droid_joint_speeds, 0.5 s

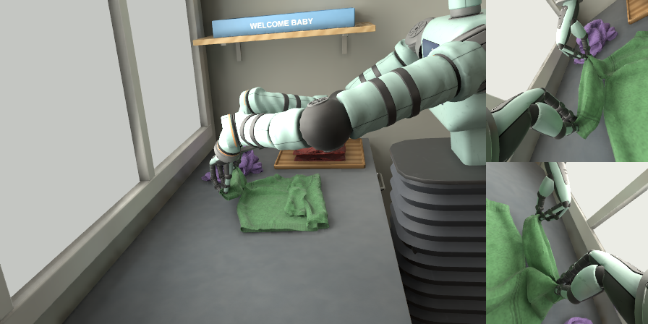R joints 54 20 -25 70 65 -80 14, 625 -82 865, 1 0 -100, 77 63 0, 0, tips 13 28 104, 18 38 104, 3 36 105. L joints 72 39 -70 74 82 -51 26, 615 78 864, 1 0 -100, -77 64 -1, 0, tips 12 -29 105, 19 -39 105, 4 -41 105. Torso joints 251. Base. Camera 323 1092 1290, 21 -92 -32, -98 -19 -9

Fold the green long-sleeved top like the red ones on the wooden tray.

[-0.13, 0.11, 0.00, 0.32, 0.25, -0.20, -0.09, 1.00, 0.000, 0.000, 0.000, 0.000, 0.000, 0.000, 0.000, 0.000, 0.000, -0.05, 0.15, 0.01, 0.34, 0.10, -0.04, -0.16, 1.00, 0.000, 0.000, 0.000, 0.000, 0.000, 0.000, 0.000, 0.000, 0.000, 0.000, 0.000, 0.000, 0.000]
